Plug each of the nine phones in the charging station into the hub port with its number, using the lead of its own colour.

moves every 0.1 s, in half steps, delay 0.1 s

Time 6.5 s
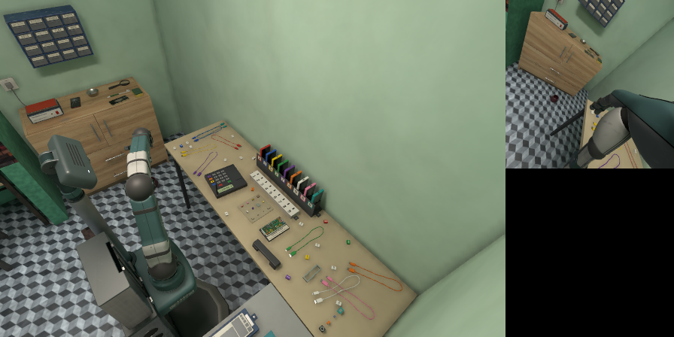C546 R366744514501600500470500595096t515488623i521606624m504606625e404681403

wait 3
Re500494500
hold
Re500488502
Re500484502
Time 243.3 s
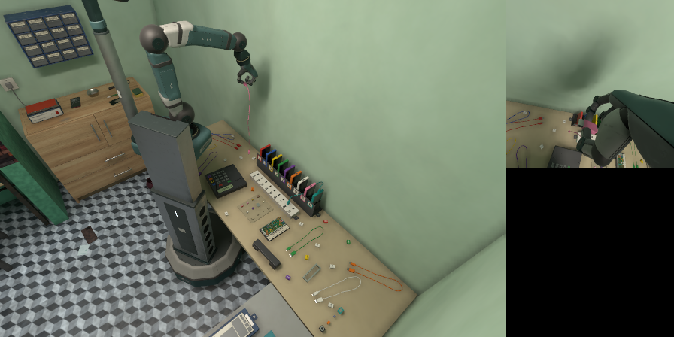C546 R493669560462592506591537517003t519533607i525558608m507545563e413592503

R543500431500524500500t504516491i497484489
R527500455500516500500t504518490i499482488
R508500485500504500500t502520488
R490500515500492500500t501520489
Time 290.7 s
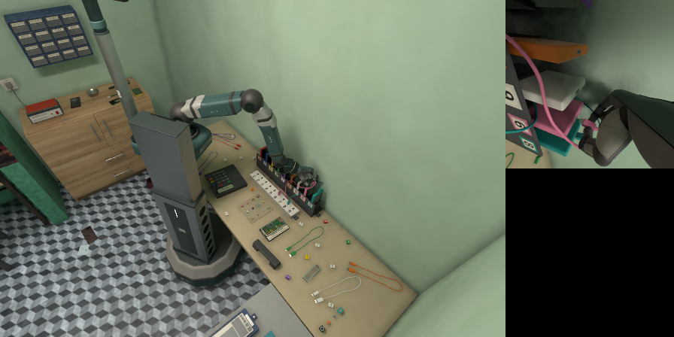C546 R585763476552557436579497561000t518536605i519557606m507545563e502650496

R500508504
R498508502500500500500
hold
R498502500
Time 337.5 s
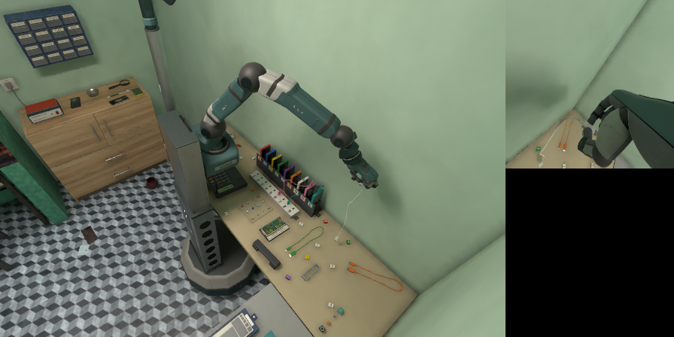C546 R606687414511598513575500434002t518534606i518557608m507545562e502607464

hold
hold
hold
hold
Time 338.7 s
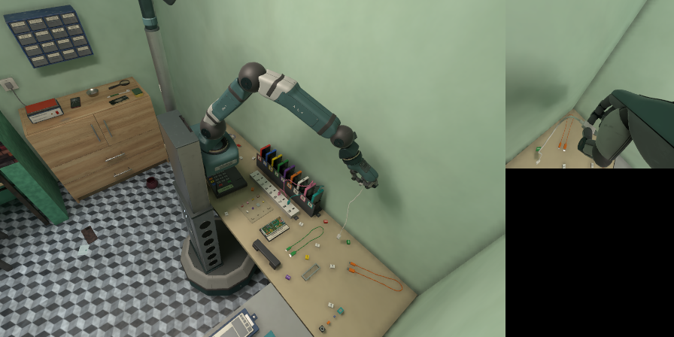C546 R606687414511598513575500434002t518534606i518557608m507545562e502607464

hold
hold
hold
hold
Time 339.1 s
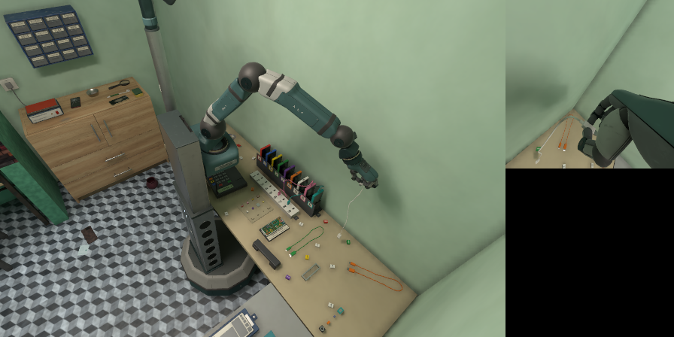C546 R606687414511598513575500434002t518534606i518557608m507545562e502607464

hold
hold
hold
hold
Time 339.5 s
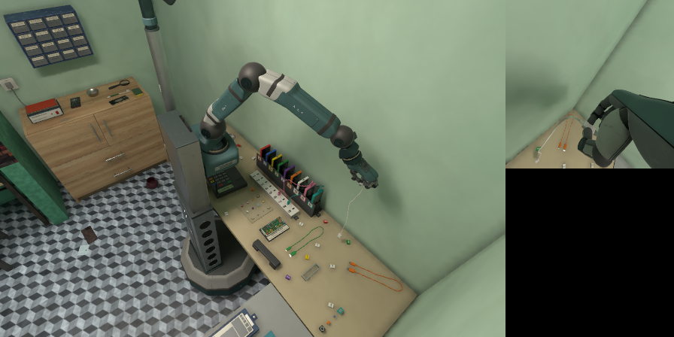C546 R606687414511598513575500434002t518534606i518557608m507545562e502607464

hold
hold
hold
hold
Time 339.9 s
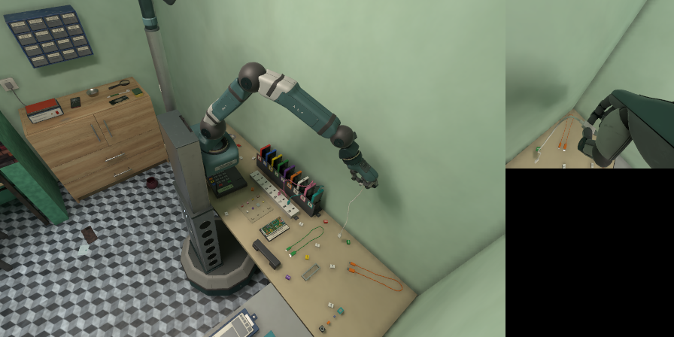C546 R606687414511598513575500434002t518534606i518557608m507545562e502607464

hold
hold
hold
R506514501
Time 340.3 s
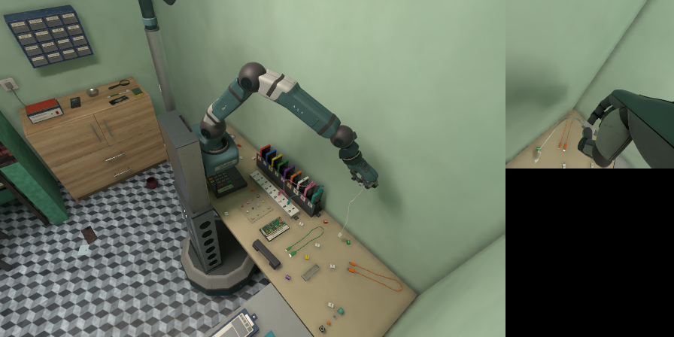C546 R606687414511598513575500434002t518534606i518557608m507545562e502607464

R510528503
R508534501
R500534498
R491530491500502500500
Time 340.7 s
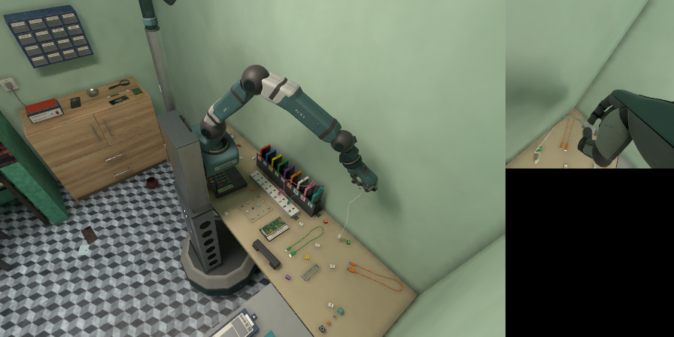C546 R607693414511598513575500434002t518534606i518557608m507545562e505609463

R482528486500504500500
R478532480500504500500
R473536475500506500500
R471538473500506500500
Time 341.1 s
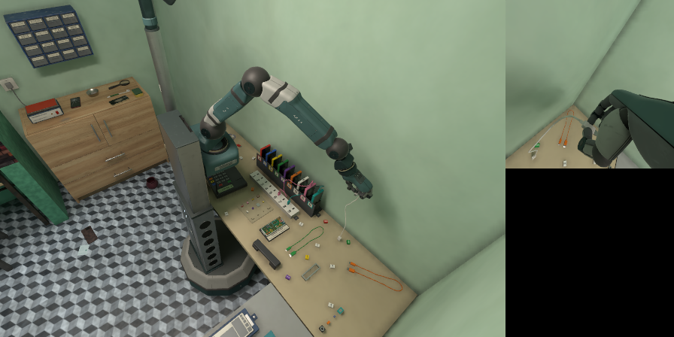C546 R604700411512598513573500432002t518534606i518557608m507545562e505610461

R471538473500506500500
R469542471500506500500
R466546467500508500500
R462550462498508502500
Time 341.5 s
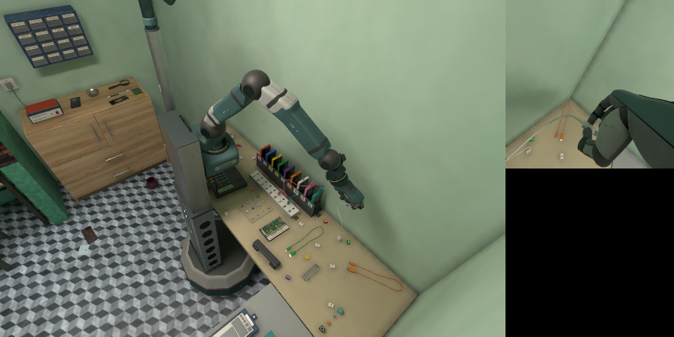C546 R597709405512599512570500428002t518534606i518557608m507545562e505611458

R459554456496506502500
R457560450496506502500
R452566447496506504500
R452568443496506504500
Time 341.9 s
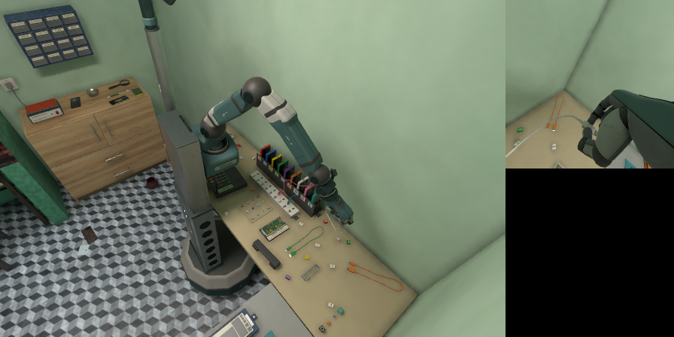C546 R588722395511599510566500425002t518534606i518557608m507545562e506614452

R452566443496508504500t501507497i502491494
R452566443496506504500
R452566445496506504500
R452566445496506502500t501506497i502492495
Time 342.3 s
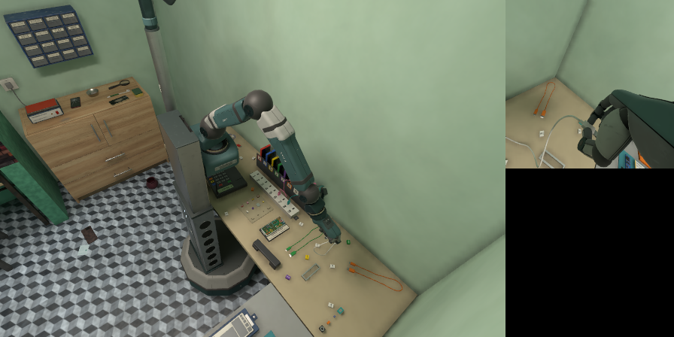C546 R578736383508599507562501422002t518534606i519557608m507545562e507621443

R450568443494506503500
R450568445496506504500t501507497i502491495
R452568447496506504500
R452570447494504505500i500492495
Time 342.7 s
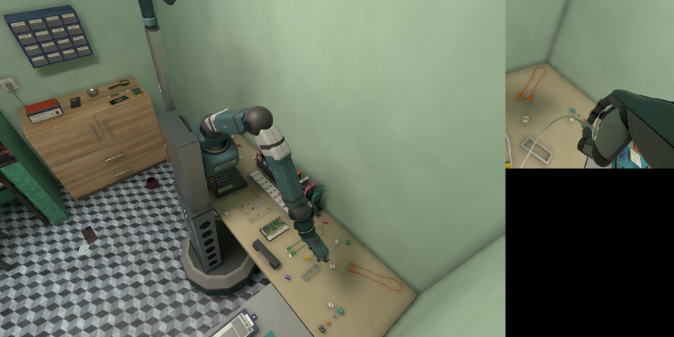C546 R567751372505600504559500419002t518534606i520556608m507545562e507630434

R450572449494504505500t501508496i500491494
R453572451496504504500t501510495i501489493
R453570451497504506500t502512494i503488492
R452570449495504507500t502514493i503486491
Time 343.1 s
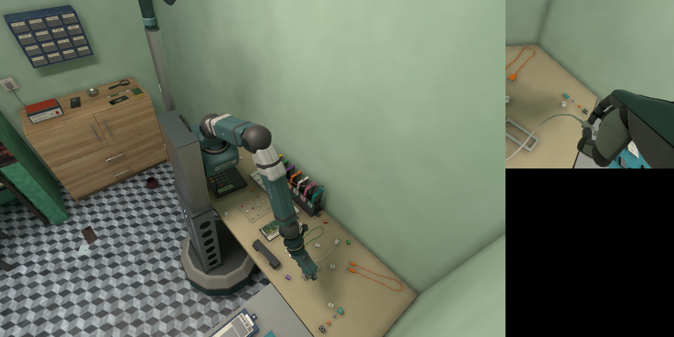C546 R557767361502600502556500417002t518534606i519557608m507545562e506642425

R453570451t502515491i503485489
R453568453496502504500t502516491i504484489
R455564454496502504500
R459560458496502504500
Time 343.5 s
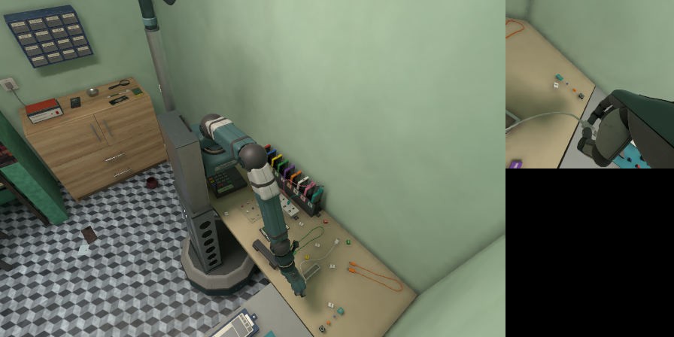C546 R547782350498600499555501416002t519534606i519557608m507545562e503655417

R464556462496502504500
R464552466496502502500t501515492i503485490
R466550467496502502500t501513493i503487491
R466548467496502502500t501509496i502490494
